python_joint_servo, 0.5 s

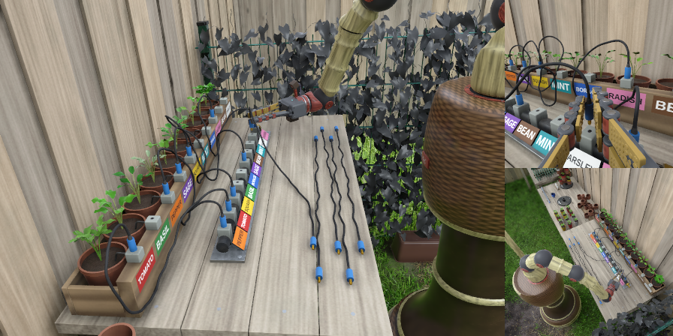R joints 44 50 57 48 103 81 24, 695 -263 106, 85 52 -6, 52 -86 1, 12. Torso joints 313. Base. Camera 524 1026 579, 13 -88 -45, -99 -11 -7
arm.servo_j([0.761, 0.874, 0.993, 0.837, 1.790, 1.410, 0.411])
arm.gripper.move(0.012)
torso.move(0.313)
base.move(0.000, 0.000, 0.000)

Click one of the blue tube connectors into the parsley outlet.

arm.servo_j([0.762, 0.924, 0.981, 0.809, 1.791, 1.412, 0.401])
arm.gripper.move(0.000)
